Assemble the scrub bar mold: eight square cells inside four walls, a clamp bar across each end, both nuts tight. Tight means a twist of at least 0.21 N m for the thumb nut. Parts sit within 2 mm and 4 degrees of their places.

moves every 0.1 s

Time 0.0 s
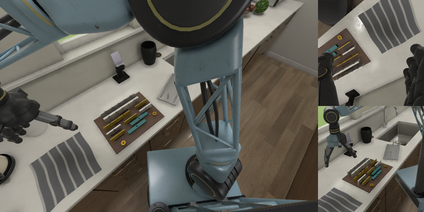C557 R397609297500600500400500490152t500408676i530590678m500590678r470590678e508507293

hold
R500503500
R501510500e500509500
R501518500e500518500
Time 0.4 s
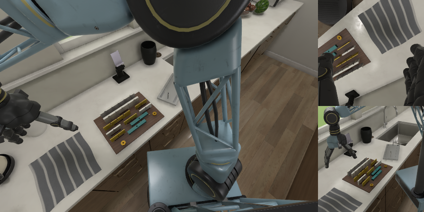C557 R397610297501600500400501490152t500408676i530590678m500590678r470590678e508506294

R501524500e500524500
R500523500e500523500
R500520500e500522500
R500512500e501516499
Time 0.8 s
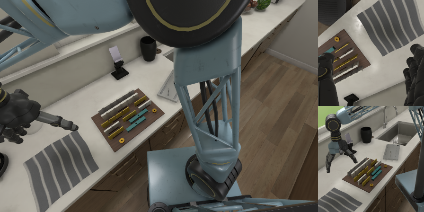C557 R397610297501600500400501490152t500408676i530590678m500590678r470590678e508506294

hold
hold
hold
hold
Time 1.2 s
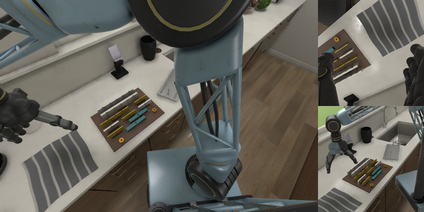C557 R397609297500600500400501490152t500408676i530590678m500590678r470590678e508507293

hold
R502502502500501500500t500501500i500499500m500499500r500499500
R503506505500502500500t500505500i500495500m500495500r500495500
R507512512500504501500t500508500i500492500m500492500r500492500
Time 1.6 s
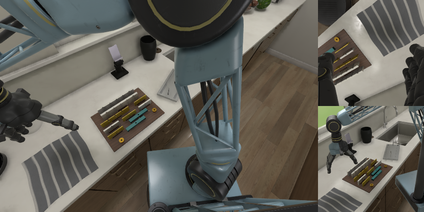C557 R398611298500600500400501492152t500411676i530587679m500587679r470587679e508507294

R511517520500507502500t500510500i500490500m500490500r500490500
R516520527500510503500t500510499i500490499m500490499r500490499
R518521532500512503500t500509499i500489499m500489499r500489499
R519522534500512503500t500507500i500489500m500489500r500489500
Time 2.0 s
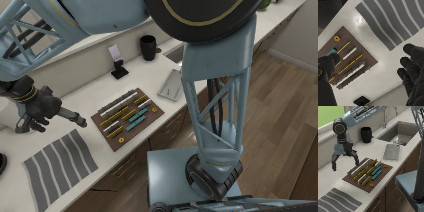C557 R404619309497600501400497507128t500422676i530573678m500573678r470573678e512506294

R519521534500513503500t500506500i500489500m500489500r500489500
R520521534500513503500t500506500i500489500m500489500r500489500
R519521534501513503500t500507500i500489500m500489500r500489500
R519522535501512503500t500508499i500489500m500489500r500489500
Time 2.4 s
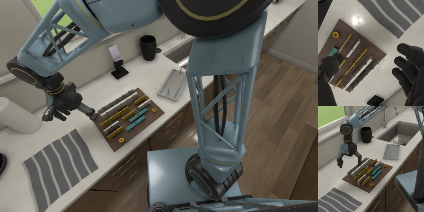C557 R412628323493600502403493525108t500429676i530560678m500560678r470560678e516505295

R519521534501512502500t500509499i500488500m500488500r500488500
R520521534501513502500t500509499i500488500m500488500r500488500
R519521534501513503500t500510500i500488500m500488500r500488500
R519522534502513503500t500510500i500488500m500488500r500488500
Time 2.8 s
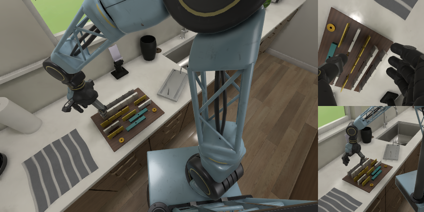C557 R420637337490599504410489541084t500439676i530547678m500547678r470547678e518505298

R519521534502512503500t500511500i500488500m500488500r500488500
R519521534502512502500t500511500i500488500m500488500r500488500
R519521534502513502500t500511500i500488500m500488500r500488500
R519521534502513502500t500511500i500488500m500488500r500488500
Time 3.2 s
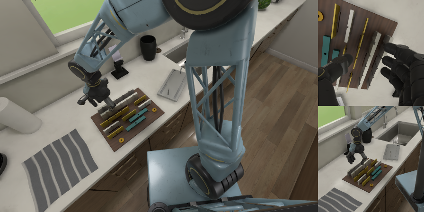C557 R428646350488599508419485557058t500451676i530533678m500533678r470533678e518506302

R520522533502512503500t500512500i500488500m500488500r500488500
R519521534502512503500t500512500i500495500m500495500r500495500
R519521533502512502500t500512500i500495500m500495500r500495500
R517521530502511502500t500512500i500497500m500497500r500497500
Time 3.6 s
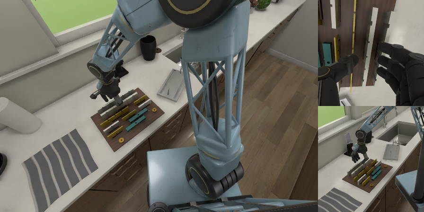C557 R436654364486598513430482569037t500464676i530524678m500524678r470524678e518508307

R514520524502510501500t500512500
R509514516502506501500t500505500i500499500m500499500r500499500
R504508508502503500500t500506498i500495499m500495499r500495499
R502503503501501500500t500501500i500499500m500499500r500499500
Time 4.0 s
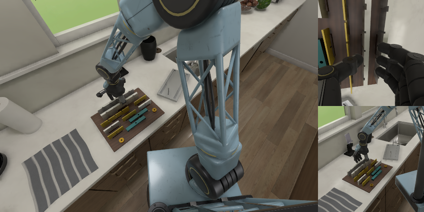C557 R439660370487598516436479574025t500472675i530521678m500521678r470521678e516510311

Rt500504500
hold
Rt500501500i500499500m500499500r500499500
Rt500509497i500495498m500495498r500495498
R500503499t500502500i500501500m500501500r500501500
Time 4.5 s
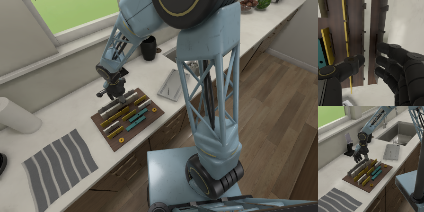C557 R439660370486598516436479574021t500476675i530520678m500520678r470520678e515510311

R499508498t500501501
R499516498
R499523499
R500527500
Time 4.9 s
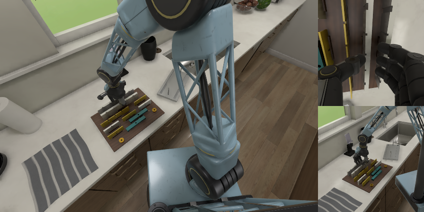C557 R439665369486598516436479574021t500477676i530521678m500521678r470521678e512512313

R501526500
R500519499
R501509500500500500500
hold
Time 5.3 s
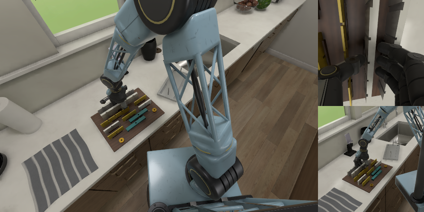C557 R439673369487598515436480574022t500476676i530521678m500521678r470521678e508516317

hold
hold
Rt500502500i500499500m500499500r500499500
Rt500505500i500496500m500496500r500496500
Rt500505500
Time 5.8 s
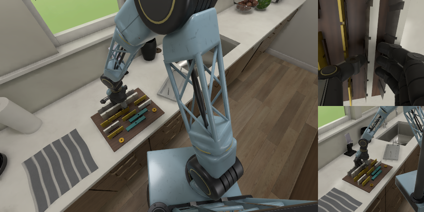C557 R439673369487598515436480574019t500478676i530521678m500521678r470521678e508516317

Rt500505500i500496500m500496500r500496500
Rt500506500i500496500m500496500r500496500
Rt500500499i500496500m500496500r500496500
Rt500500499i500499500m500495500r500495500
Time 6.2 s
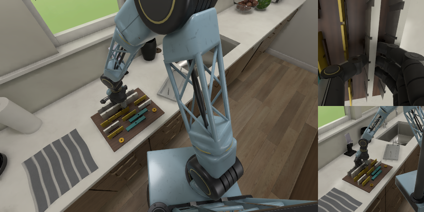C557 R439673369487598515436480574012t500481677i530517678m500516678r470516678e508516317

Rt500507497i500498499m500498499r500498499
Rt500520492i500493497m500494497r500494497
Rt500530486i500487495m500489495r500489495
Rt500530485i500486494m500487494r500487494
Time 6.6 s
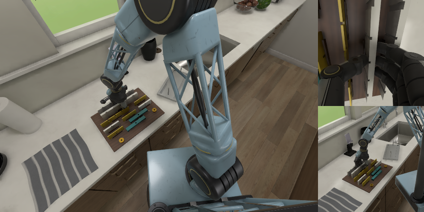C557 R439673369487598515436480574009t500483675i530516678m500515678r470515678e508516317

Ri500485494m500486494r500486494
Rt500527486
hold
hold
R500493501
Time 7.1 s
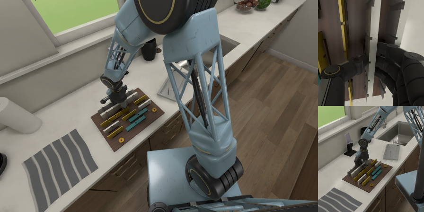C557 R439673369487598515436480574008t500484675i530515677m500515677r470515677e508516317

R502485502
R510470507500499500500
R520460515500497500500
R534463525500495500500e533485488
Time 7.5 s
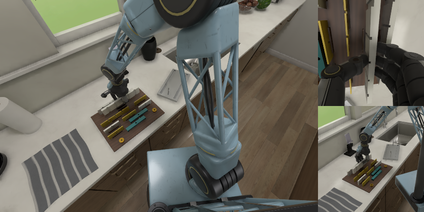C557 R444661373487598515434480572008t500484675i530515677m500515677r470515677e516512314

R546475533499494500500e524489489
R552488538499493500500e515494494
R553495540499493499500e512498502
R555499541500492499500e517502511
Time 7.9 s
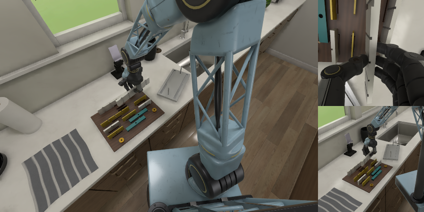C557 R465656388486598513427481566008t500484675i530515677m500515677r470515677e524508311

R556500542500492499500
R557500542500493499500
R556499542500493499500
R556499542500493499500
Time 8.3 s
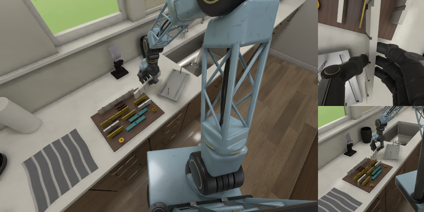C557 R488656405485598511420482557008t500484675i530515677m500515677r470515677e534510319

R556499542500492499500
R556501541500492499500
R555503540500493499500
R550513537500494499500
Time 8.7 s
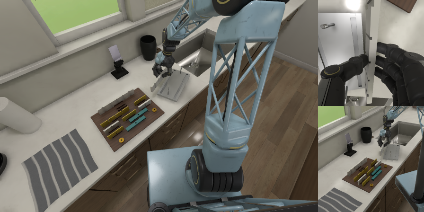C557 R511657421485599508414483549008t500484675i530515677m500515677r470515677e545515328

R542523531500495499500
R527525520500496500500
R515518510501498500500
R506508503
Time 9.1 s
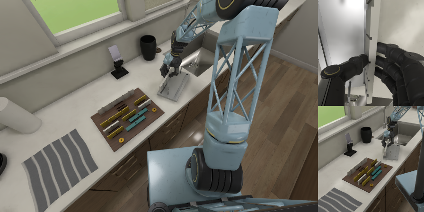C557 R521666428485599507412483545008t500484675i530515677m500515677r470515677e552522338

hold
hold
hold
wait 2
R500500500500500501500
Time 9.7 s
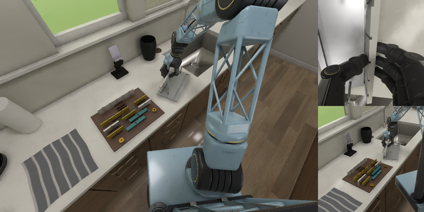C557 R521666428485599508412483545008t500484675i530515677m500515677r470515677e552522338

R502501499500500502500
R503503498500500503500
R502504498
R501505499
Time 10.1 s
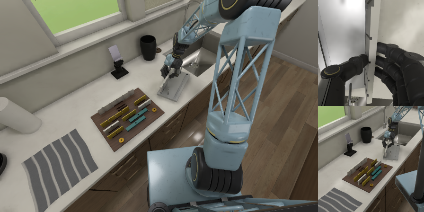C557 R522668427482598508413480545008t500484675i530515677m500515677r470515677e554522339

R499506500
R500506500
R500506500
R500505500
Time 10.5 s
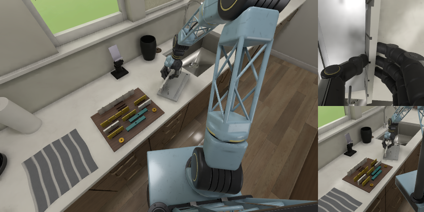C557 R521670428482598508413480545008t500484675i530515677m500515677r470515677e554523340

R500505500
R500505500
R500506499
R500505500
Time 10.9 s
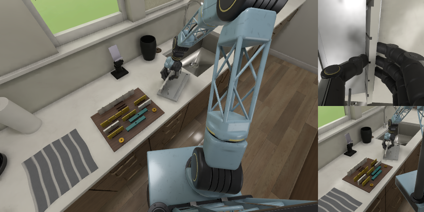C557 R521673428482598508413480545008t500484675i530515677m500515677r470515677e554524341

R500499500
hold
hold
hold
hold
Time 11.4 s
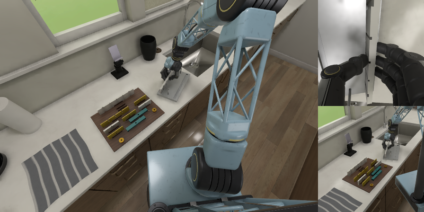C557 R521672428482598508413480545009t500483676i530515678m500516677r470516677e554524341

hold
Rt500523489i500487495m500488495r500488495
R500500500t500510496i500495498m500495498r500495498
Rt500499500i500501500m500501500r500500501
R500499500r500501500
R500494499t500499500
R497486498i500501500m500501500r500501500
R488472493500501500500t500499500i500502500m500502500r500502500
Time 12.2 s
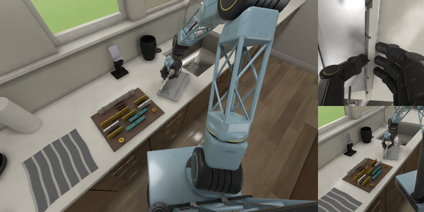C557 R521669427482598508413480545013t500481676i530517678m500517678r470517678e554523340

R477463487500503500500t500494500i500506500m500506500r500506500
R461469478500505499500t500493500i500506500m500506500r500506500
R449482471499506499500i500505500m500505500r500505500
R441494467499507499500
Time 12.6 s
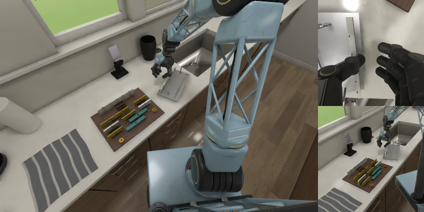C557 R504658418483598509416481551025t500475676i530523678m500523678r470523678e546516330

R439499466499507499500
R438500465499507499500t500499500i500501500r500501500
R438500465499507499500
R438500465499507499500
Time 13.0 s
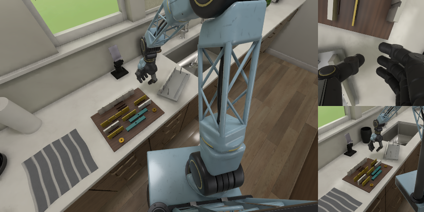C557 R479658404486599510421483560026t500474676i530524678m500524678r470524678e532513323

R438499465499507499500
R438500466499508499500
R438500466500508499500
R439500465500507499500
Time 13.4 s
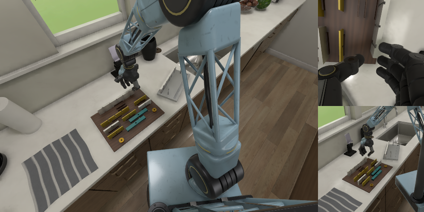C557 R454658391489599511428485568026t500474676i530524678m500524678r470524678e518513317

R440501465499507500500
R447506470499507500500
R456512475499505500500
R471515483500503500500
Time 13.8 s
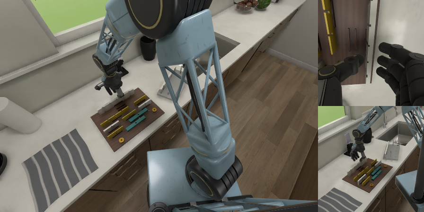C557 R433661380491599510434486574026t500474676i530524678m500524678r470524678e505515314

R484514491500502500500
R495509497
hold
hold
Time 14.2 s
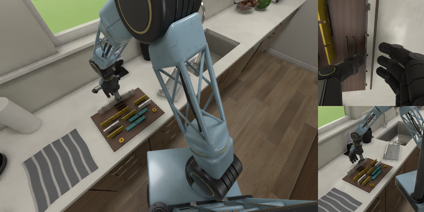C557 R431664378491599511435486575026t500474676i530524678m500524678r470524678e501518314

hold
hold
R500503501
R501508501
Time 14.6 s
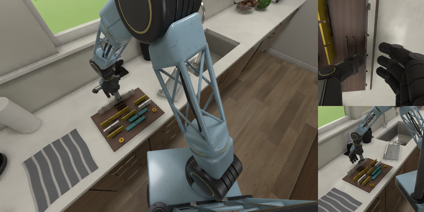C557 R431665379491599511435486575026t500474676i530524678m500524678r470524678e500518315

R501514501
R500519500
R500519500
R500516500
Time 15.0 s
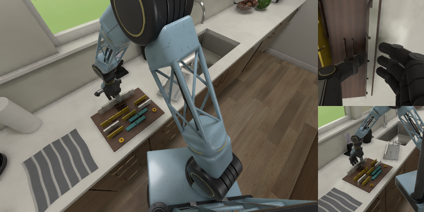C557 R431672379491599510435486575026t500474676i530524678m500524678r470524678e498520317

R501509500501500501500
R500504500
hold
hold
hold
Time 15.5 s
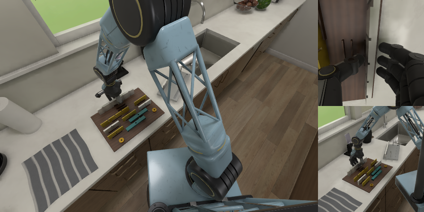C557 R431674379490599511435485575026t500474676i530524678m500524678r470524678e497521318

Rt500504500i500497500m500497500r500497500
Rt500505500i500496500m500496500r500495500
Rt500505500i500496500m500496500
Rt500505500i500495500m500496500r500495500
Rt500505500i500496500m500496500r500495500
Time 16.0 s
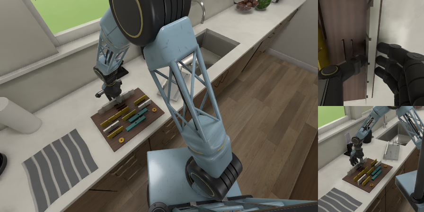C557 R431674379490599511435485575017t500479676i530520678m500520678r470519678e497521318

Rt500505500i500496500m500496500r500495500
Rt500505500i500495500m500496500r500495500
Rt500500499m500496500r500499500
Rt500500499i500499500m500495500
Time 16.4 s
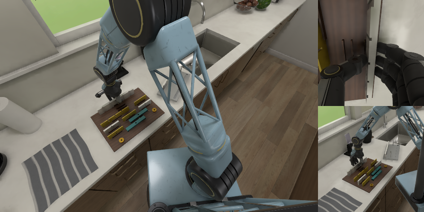C557 R431674379490599511435485575012t500481676i530515678m500515678r470516678e497521318

Rt500512495i500496498m500496498r500494498
Rt500523490i500491496m500492496r500489496
Rt500531484i500486494m500487494r500484493
Rt500529485
